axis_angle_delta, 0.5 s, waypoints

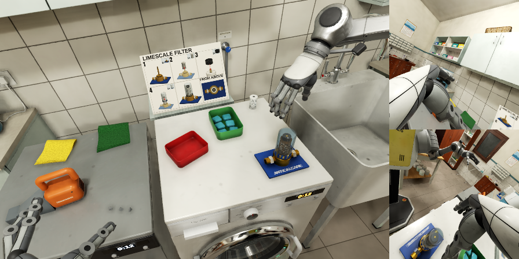R 570 37 263, 0 0 -100, -45 89 0, 104, tips 9 -10 133, 25 112 135, 6 113 135, -11 113 131. L 258 570 339, 96 -7 -28, -18 -89 -41, 104, tips 9 10 133, 25 -112 135, 6 -113 135, -11 -113 131. Base. Camera 69 350 663, 75 -1 -66, -10 -99 -10

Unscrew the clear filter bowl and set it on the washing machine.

right position: 0.0 0.0 -4.0; rotation: 0.46 0.41 -0.79 0.1; gripper: 8.4; thumb: 0.2 1.2 0.1; index: 0.0 -1.2 0.0; middle: 0.0 -1.3 0.0; ring: 0.0 -1.3 0.0
left position: 0.0 0.0 0.0; rotation: 0.68 -0.73 -0.03 0.1
base: 0.0 0.0 0.0
